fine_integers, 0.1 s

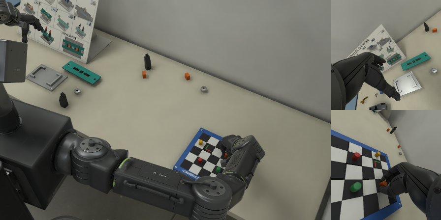R 418 -507 28, 9 -2 -100, 77 64 5, 9, tips 12 28 104, 20 51 105, 5 48 105, -9 36 47, -18 35 43. L 497 274 257, 0 0 -100, -100 0 0, 81, tips 13 10 103, 18 -89 104, 3 -90 105, -11 -90 102, -24 -88 86. Base. Camera -346 -572 1110, 61 24 -75, 37 -93 0
41791,-50652,2807,12941,27653,213,901,1235,2790,10426,2040,5078,10501,539,4823,10520,-895,3591,4703,-1830,3477,4328,49726,27397,25687,22208,-22206,-21,8060,1263,1033,10331,1774,-8903,10426,331,-8952,10525,-1056,-9011,10210,-2368,-8787,8575,0,0,0

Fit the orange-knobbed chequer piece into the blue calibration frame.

41712,-50557,3422,12942,27660,207,1359,1239,2653,10424,1995,5292,10501,540,5065,10524,-915,3619,4689,-1795,3477,4330,49739,27379,25683,22209,-22206,-8,8060,1263,1033,10331,1774,-8903,10426,332,-8952,10525,-1055,-9011,10210,-2368,-8787,8575,-1,1,1
